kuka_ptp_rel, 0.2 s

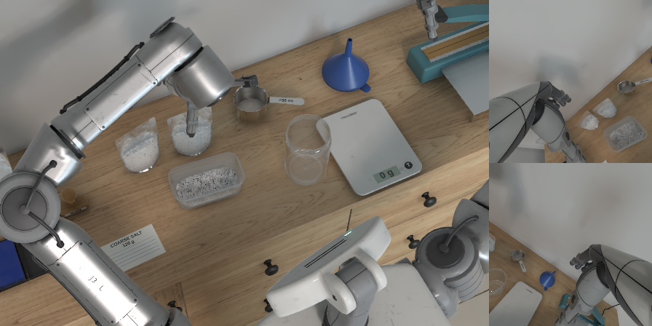R joints 79 86 -23 92 -92 106 -154, 520 -387 433, 0 0 -100, 100 0 0, 104, tips 9 -10 133, 25 112 135, 7 113 135, -11 113 131. L joints 119 54 -75 98 -92 93 -117, 554 65 372, 2 14 -99, -100 3 -1, 104, tips 9 10 133, 25 -112 135, 6 -113 135, -11 -113 131. Torso joints 596. Camera -287 297 1591, 48 -20 -86, -41 -91 -2

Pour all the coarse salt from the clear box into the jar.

L: PTP_REL {A1 -0.79, A2 -4.54, A3 -3.23, A4 1.28, A5 -2.59, A6 -1.05, A7 3.23}
